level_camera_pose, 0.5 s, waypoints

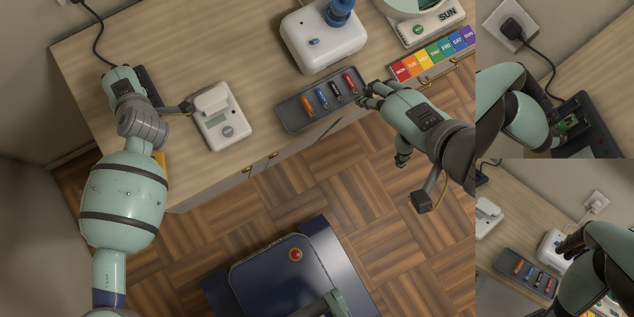R 233 696 143, 0 100 0, -47 0 88, 96, tips 15 -12 123, 21 106 124, 4 106 125, -13 107 122. L -211 871 254, -14 99 6, 48 12 -87, 2, tips 15 -34 125, 16 -57 125, 7 -45 62, -10 -43 55. Camera 930, 0 99 14, 100 0 0
R558674286500600500453500588096t500500500i500500500m500500500r500500500 L447718313486599506548512413002t500500500i500500500m500500500r500500500

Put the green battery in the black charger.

L448721314486599506548512413000t501494498i501506498
